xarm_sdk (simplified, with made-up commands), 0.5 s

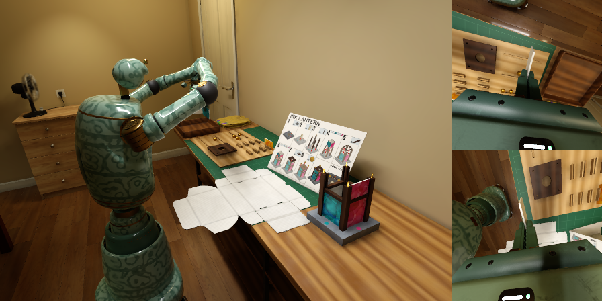R 482 18 304, 0 7 -100, 100 -4 0, 2. L 540 296 254, -8 0 -100, 4 100 0, 2. Base. Camera -75 -1306 660, 41 83 -39, 88 -46 -6
right.set_servo_cartesian([482.4, 18.4, 303.6, 179.9, -4.1, 87.8])
right.set_gripper_position(14)
left.set_servo_cartesian([539.8, 296.0, 253.8, 179.9, -4.9, 177.9])
left.set_gripper_position(14)
base.move(0.0, 0.0, 0.0)

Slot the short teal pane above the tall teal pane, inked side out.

right.set_servo_cartesian([484.5, 19.2, 302.8, 180.1, -4.1, 87.8])
right.set_gripper_position(0)
left.set_servo_cartesian([541.8, 296.8, 252.7, 180.0, -5.0, 177.9])
left.set_gripper_position(0)
base.move(-20.8, -12.2, 0.0)
